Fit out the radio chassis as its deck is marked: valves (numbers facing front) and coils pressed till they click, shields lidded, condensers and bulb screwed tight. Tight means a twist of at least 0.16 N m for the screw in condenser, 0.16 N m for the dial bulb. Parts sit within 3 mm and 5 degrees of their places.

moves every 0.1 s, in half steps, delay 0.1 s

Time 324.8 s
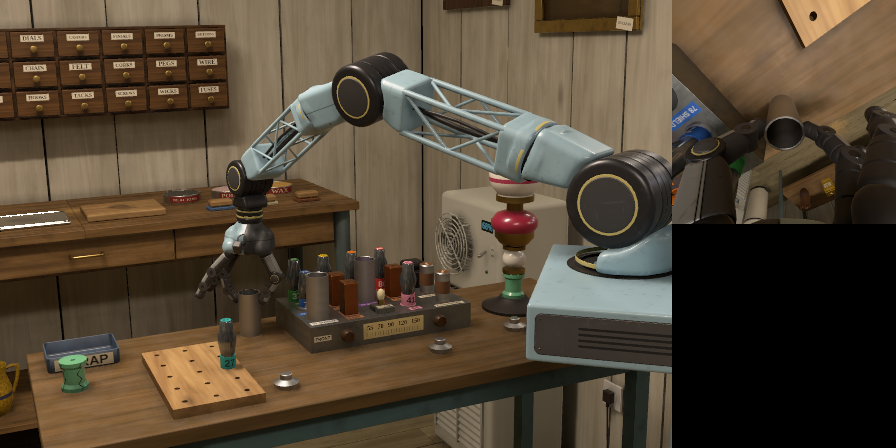C512 R448647724495600501403495524043t500466675i530607669m500532677r470610669e519525645

R500470500i500492505
R500468500i500492504
R500478500
hold
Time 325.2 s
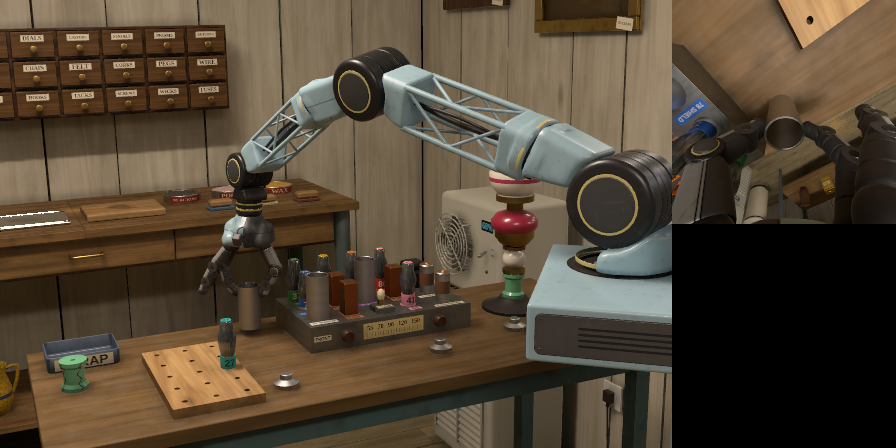C512 R448641725495600501403495524042t500466675i530598675m500532677r470608670e520522644

Ri500498501
R500500500
hold
R504492500
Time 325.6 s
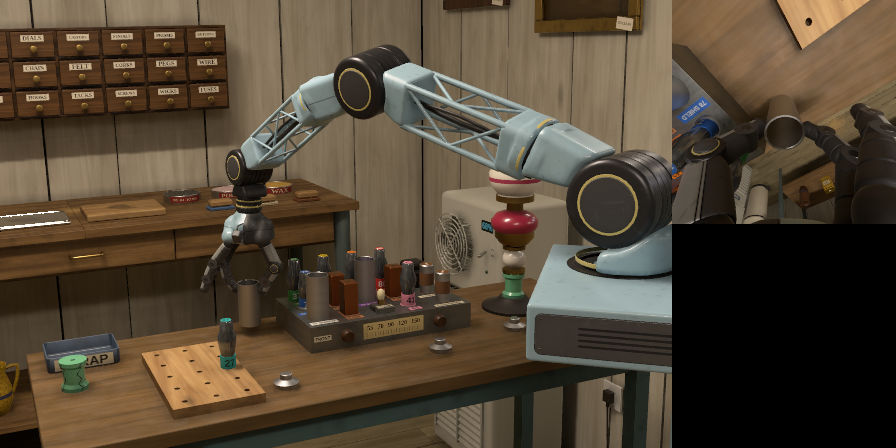C512 R448641725495600501403495524042t500466675i530595676m500532677r470608670e520522644

R510478499
R520452499500502500500
R530420500
R540394499500502500500
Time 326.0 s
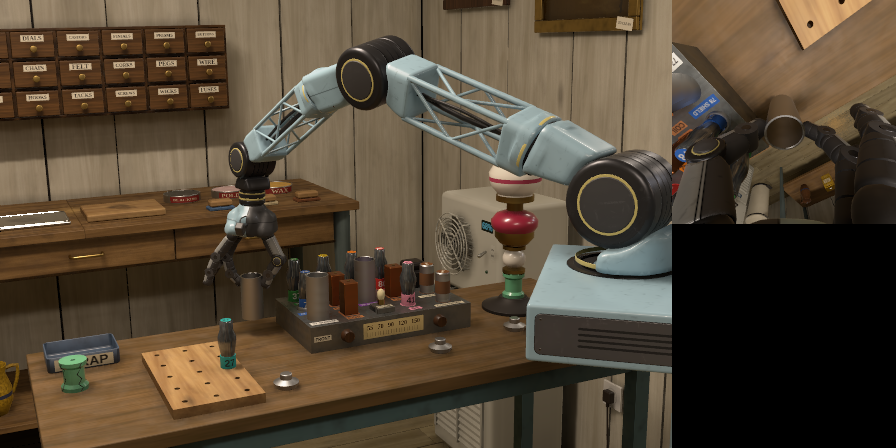C512 R452632724495600501403495525042t500466675i530595676m500532677r470608670e523514643

R548380501500502500500
R552376501498504500500e538416473
R552374501
R556390498498504498500
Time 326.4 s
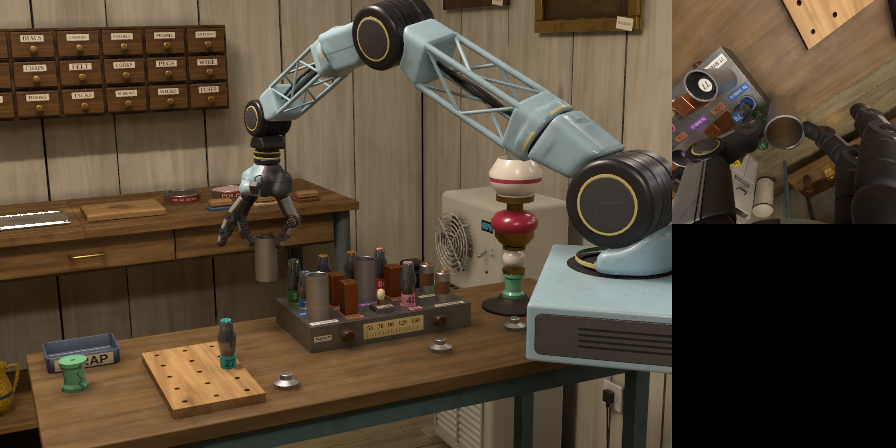C512 R461608725494600501404494527042t500466675i530595676m500532677r470608670e531497637

R566416500498504498500
R576460501498504498500
R580508501498504500500
R564556500498504500500
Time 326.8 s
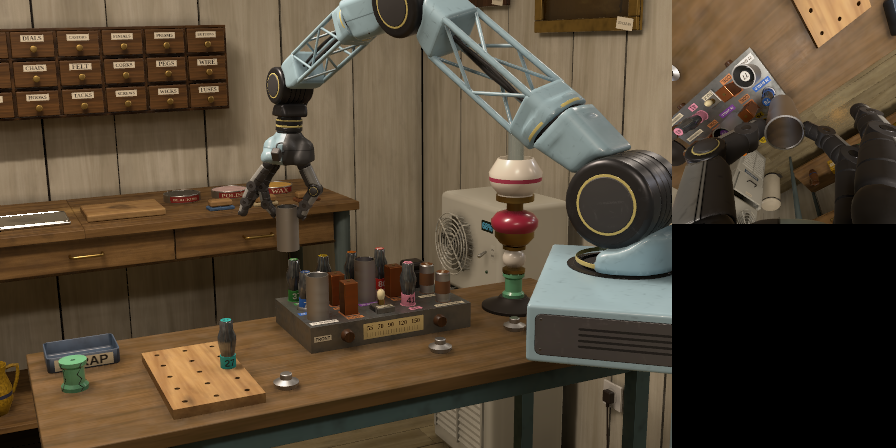C512 R476598725494600501405494529042t500466675i530595676m500532677r470608670e539485635

R536592500
R512608499
R502602500
R500576500
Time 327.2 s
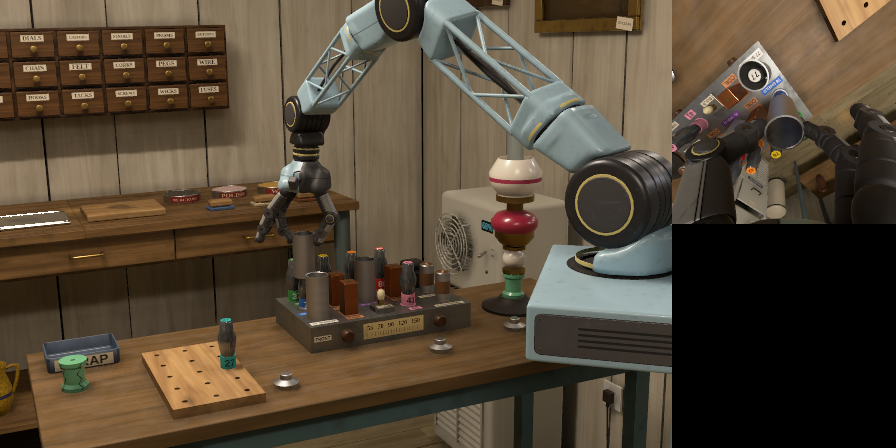C512 R481618725494600500405495530042t500466675i530595676m500532677r470608670e538491639

R500550500
R500528498
hold
hold
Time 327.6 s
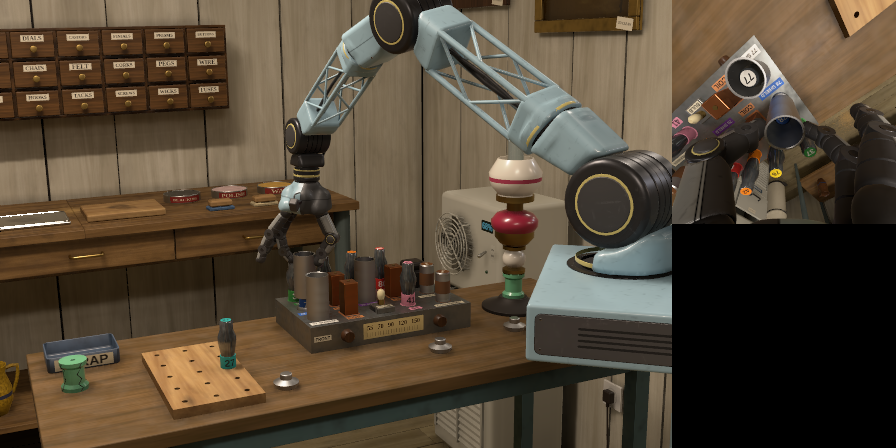C512 R481625725494600500405495530042t500466675i530595676m500532677r470608670e537494641

hold
R500500500
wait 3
R498508498
R498518498498500498500
R498522498
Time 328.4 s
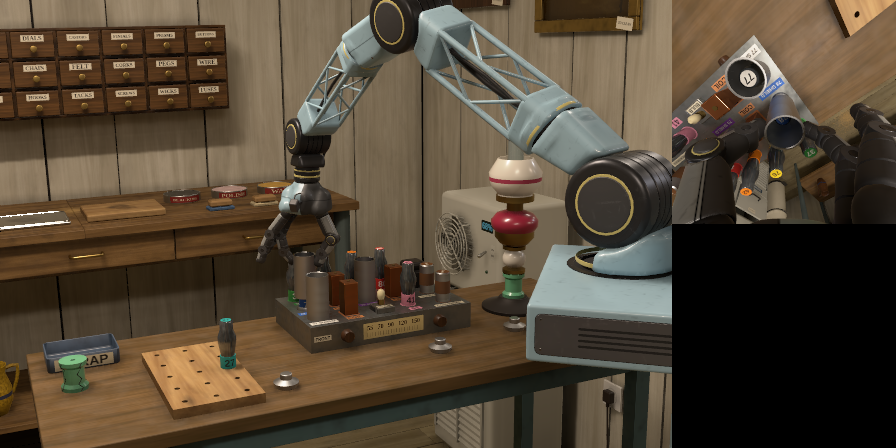C512 R481626724494600500405495530042t500466675i530595676m500532677r470608670e536495642

R500518500
R500512500
R500510498
R500508500
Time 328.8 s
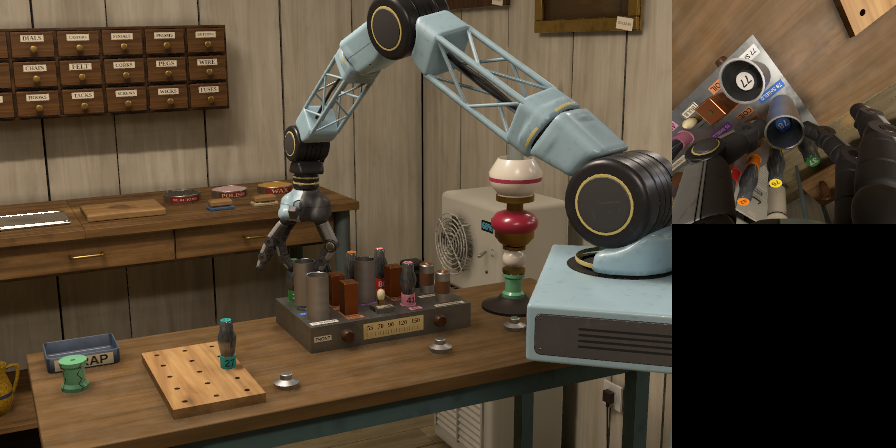C512 R481630724495600499405496530042t500466675i530595676m500532677r470608670e535497643

hold
hold
hold
R500508498
